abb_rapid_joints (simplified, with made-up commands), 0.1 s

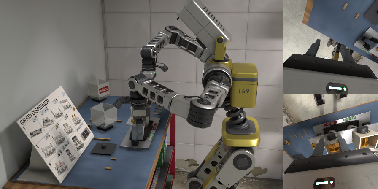R joints 114 25 -102 107 -68 83 79, 374 -52 990, -4 0 -100, 1 100 0, 44. L joints 112 84 -100 118 -83 99 -128, 345 369 977, 1 0 -100, 29 -96 0, 66. Torso joints 369. Base. Camera 54 1654 1628, 20 -92 -35, -98 -20 -3
T_ROB_R: MoveAbsJ [113.6,24.8,-102.2,106.8,-67.6,82.6,78.6], v10, fine, tool0;
T_ROB_R: g_MoveTo 43.8;
T_ROB_L: MoveAbsJ [111.9,83.8,-100.3,118.5,-82.7,98.7,-128.3], v10, fine, tool0;
T_ROB_L: g_MoveTo 66.0;
Set_torso [368.5];
Set_base [0.0,0.0,0.0];

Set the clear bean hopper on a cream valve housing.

T_ROB_R: MoveAbsJ [116.7,24.6,-100.9,104.8,-63.9,85.2,77.2], v300, fine, tool0;
T_ROB_L: MoveAbsJ [111.9,83.8,-100.4,118.5,-82.8,98.6,-128.3], v10, fine, tool0;
